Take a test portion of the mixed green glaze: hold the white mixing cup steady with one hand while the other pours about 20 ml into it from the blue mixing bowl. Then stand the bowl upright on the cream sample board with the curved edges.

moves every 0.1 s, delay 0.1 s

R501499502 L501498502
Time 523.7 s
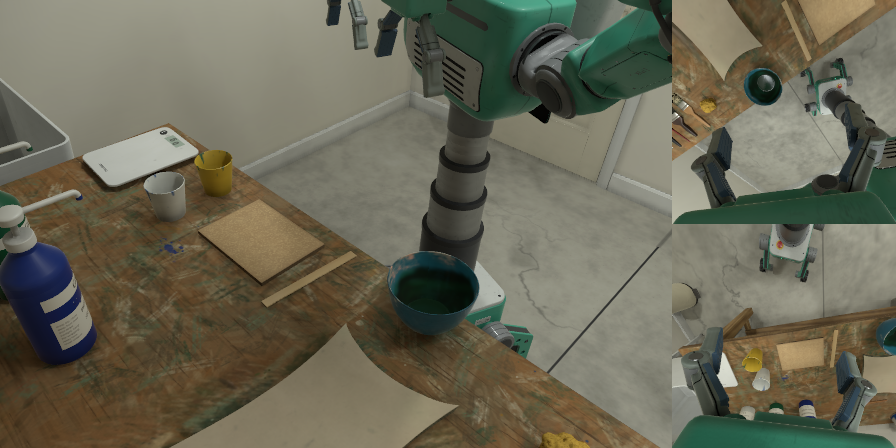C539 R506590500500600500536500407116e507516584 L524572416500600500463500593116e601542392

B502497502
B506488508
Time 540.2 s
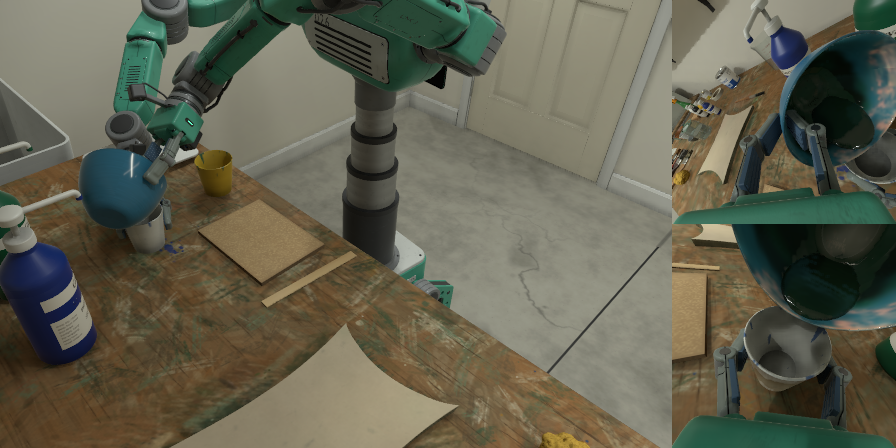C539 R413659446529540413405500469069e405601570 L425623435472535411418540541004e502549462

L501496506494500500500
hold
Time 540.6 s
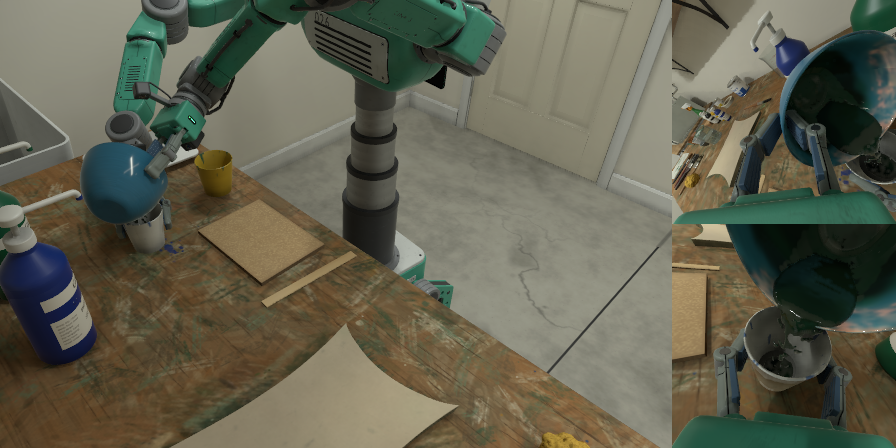C539 R413659446529540413405500469069e405601570 L425622437472529408418543538004e500550465

hold
hold
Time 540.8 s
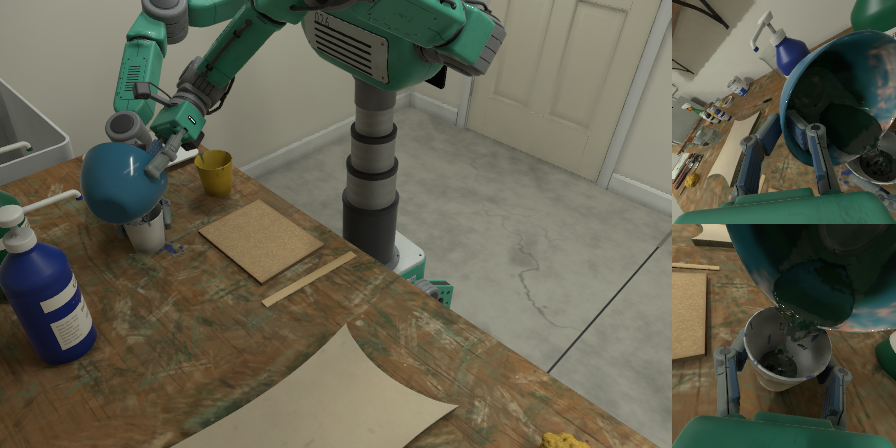C539 R413659446529540413405500469069e405601570 L425622437472529408418543538004e500550465

hold
hold
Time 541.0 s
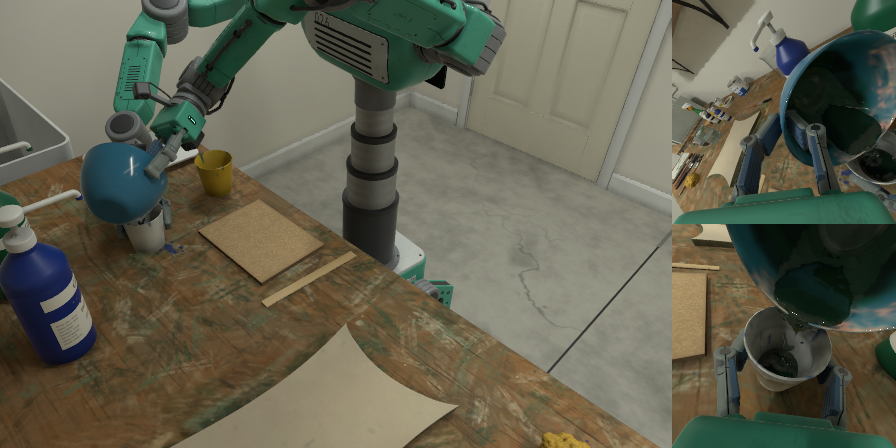C539 R413659446529540413405500469069e405601570 L425622437472529408418543538004e500550464

hold
hold
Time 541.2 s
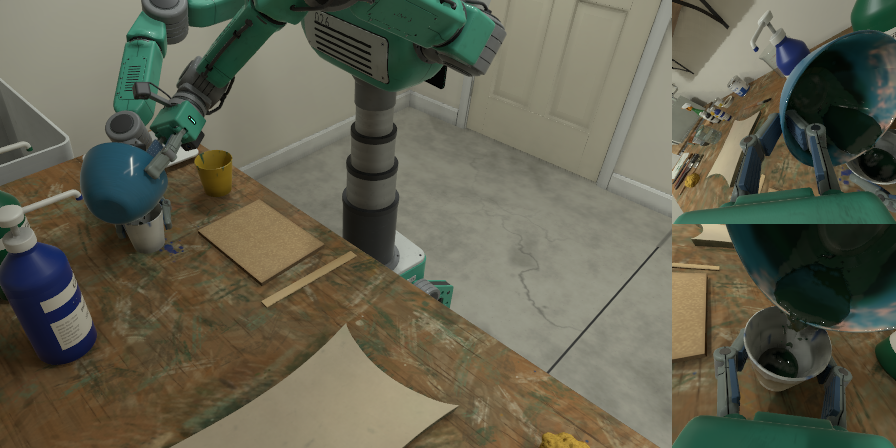C539 R413659446529540413405500469069e405601570 L425622437473529408418543538004e500550464

hold
hold
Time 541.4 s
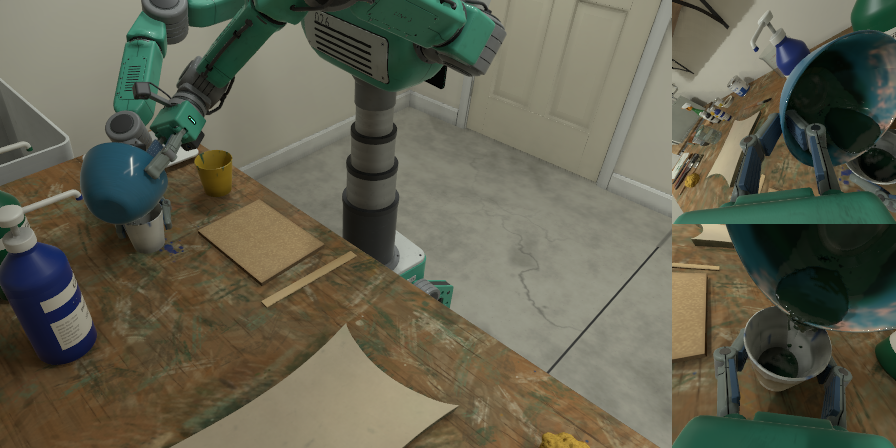C539 R413659446529540413405500469069e405601570 L425622437473529408418543538004e500550464

hold
hold
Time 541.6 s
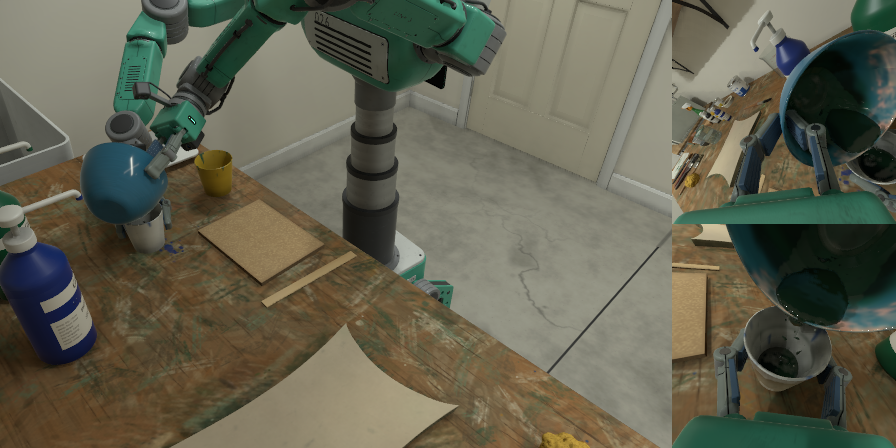C539 R413659446529540413405500469069e405601570 L425622437473529408418543538004e500550464

hold
hold
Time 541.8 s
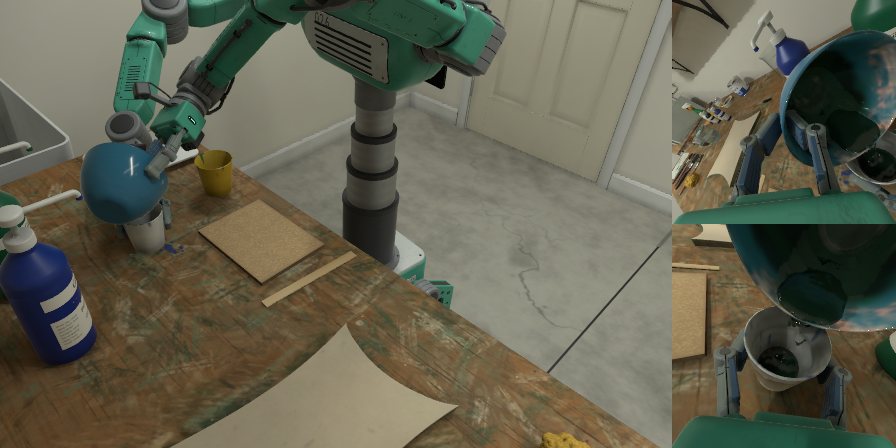C539 R413659446529540413405500469069e405601570 L425622437473529408418543538004e500550464

hold
hold
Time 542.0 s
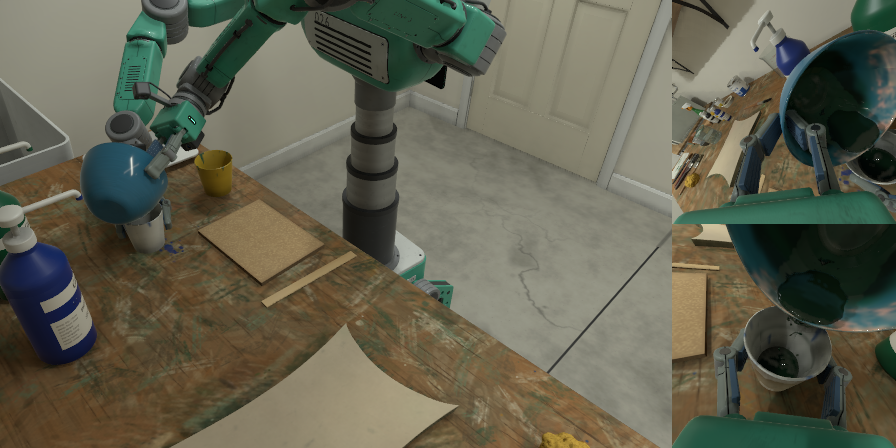C539 R413659446529540413405500469069e405601570 L425622437473529408418543538004e500550464

hold
hold
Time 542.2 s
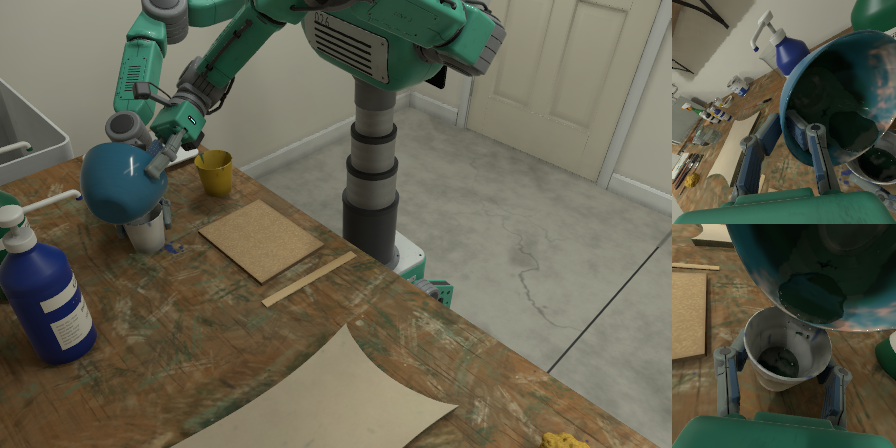C539 R413659446529540413405500469069e405601570 L425622437473529408418543538004e500550464

hold
hold
